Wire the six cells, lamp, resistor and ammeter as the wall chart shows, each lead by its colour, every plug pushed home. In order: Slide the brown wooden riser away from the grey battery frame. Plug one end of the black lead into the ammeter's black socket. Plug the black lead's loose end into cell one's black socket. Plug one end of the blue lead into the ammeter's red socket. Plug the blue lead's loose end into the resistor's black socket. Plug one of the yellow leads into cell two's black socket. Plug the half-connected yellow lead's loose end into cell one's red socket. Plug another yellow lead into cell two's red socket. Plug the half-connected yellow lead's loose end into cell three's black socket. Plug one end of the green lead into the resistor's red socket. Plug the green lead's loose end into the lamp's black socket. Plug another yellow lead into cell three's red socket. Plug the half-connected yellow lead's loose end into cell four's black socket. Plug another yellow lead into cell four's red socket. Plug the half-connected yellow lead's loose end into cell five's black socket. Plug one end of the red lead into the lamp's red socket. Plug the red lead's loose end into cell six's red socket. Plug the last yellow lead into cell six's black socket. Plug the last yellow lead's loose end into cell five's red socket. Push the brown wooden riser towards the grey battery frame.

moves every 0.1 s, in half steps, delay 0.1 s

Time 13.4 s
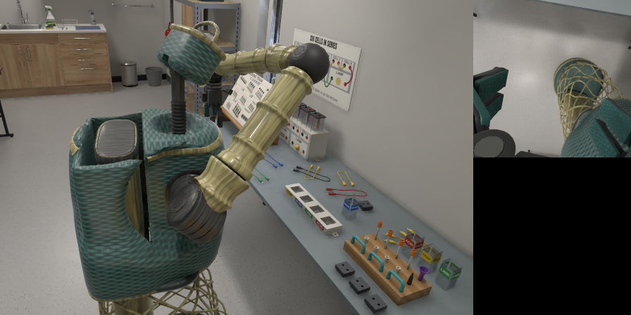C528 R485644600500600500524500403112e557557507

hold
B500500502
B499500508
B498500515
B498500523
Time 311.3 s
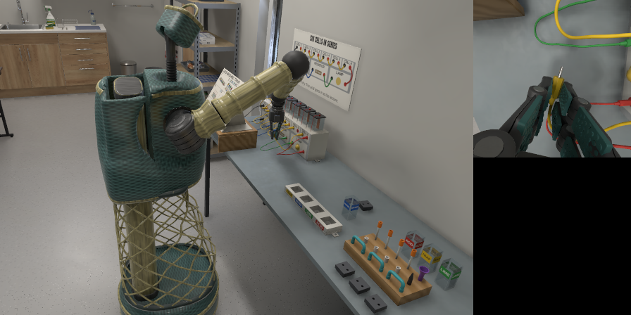C528 R568705716499600494600500493012e566583617

R528484517506566497500
R531488517506568497500
R532492518506568497500
R532496521504564496500e477486525
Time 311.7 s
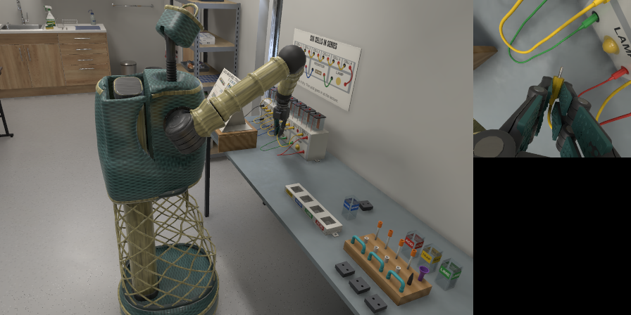C528 R574702719500600499583500444012e562578619

R533500520504560496500e480492528
R533502520504550496500e482494529
R533502517501538496500e486498528
R532502515501524496500e494508522
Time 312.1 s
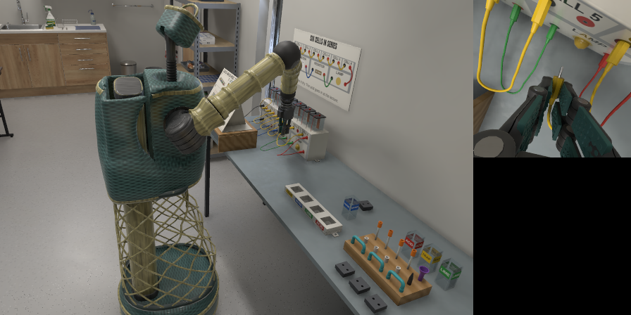C528 R581702724503600502550500413012e557576625

R529506513501514499500
R517504508
R506500503
hold
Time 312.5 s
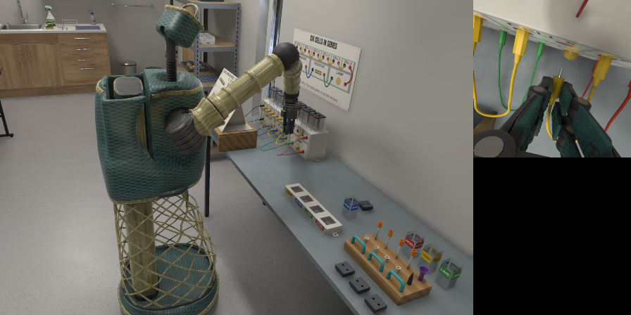C528 R588703727504600502538500408012e557578628

hold
hold
R507502507
R515502513499500501500
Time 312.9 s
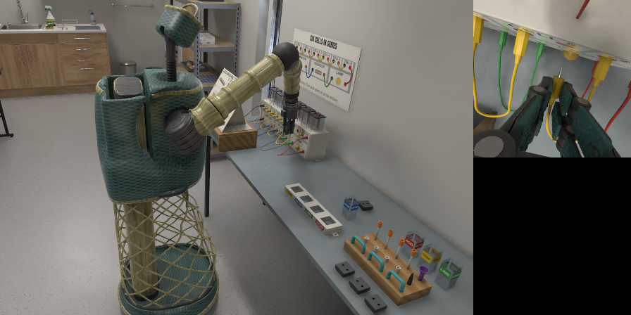C528 R587703727505600502538500408012e557578629

R516504515
R516502512
R515500508
R512498505
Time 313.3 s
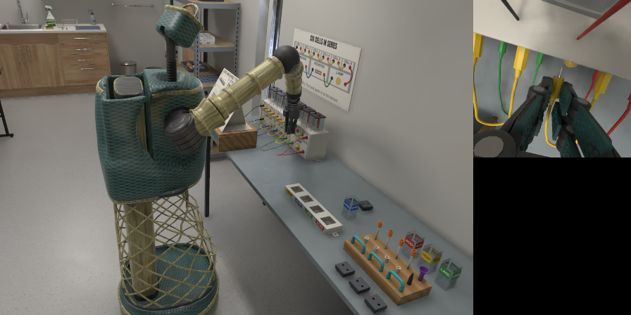C528 R591703729504600501538500408012e558582631

R512500505
R513500504
R509500502
hold
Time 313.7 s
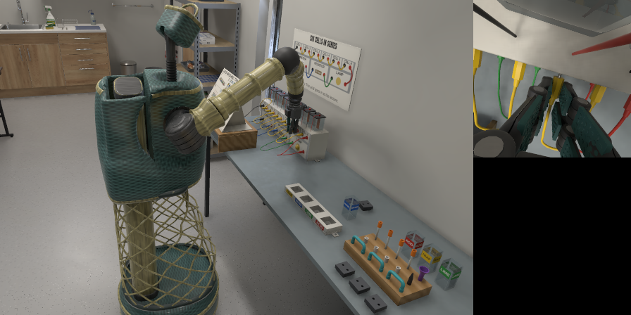C528 R593703731504600501538500408012e559583631

hold
R510500504
R517500508
R522500509
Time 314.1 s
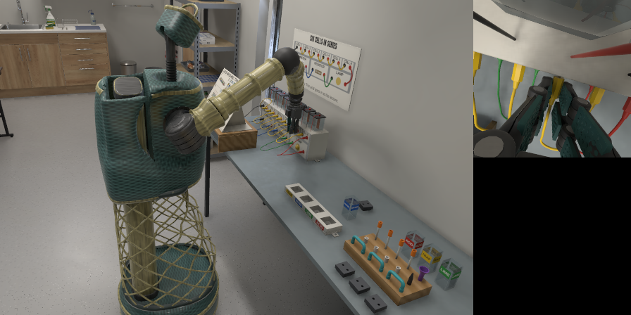C528 R594703731504600501538500408012e559584632

R524500509
R520502508503500494500
R516502506504500490500
R510500504503500494500
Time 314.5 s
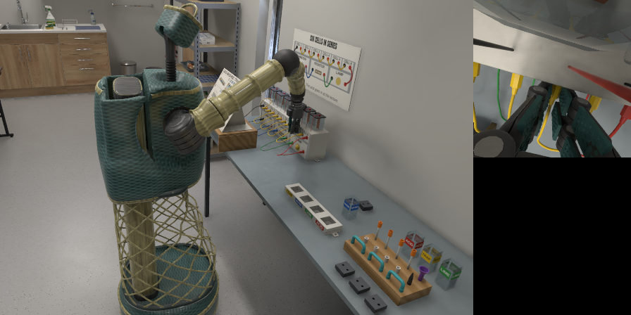C528 R596703732504600501538500408012e559585633

R504498501500500503500
R503498500
hold
hold
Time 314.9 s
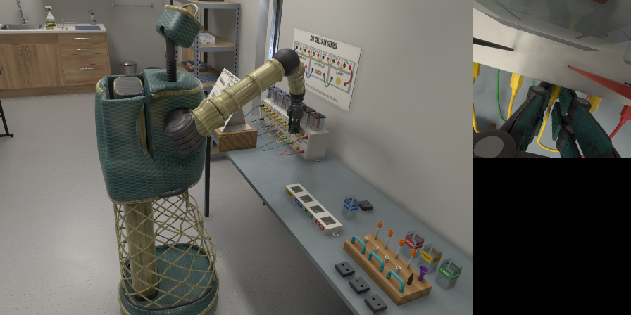C528 R596703732504600501538500408012e559585632

hold
R501498499500500500516
hold
hold
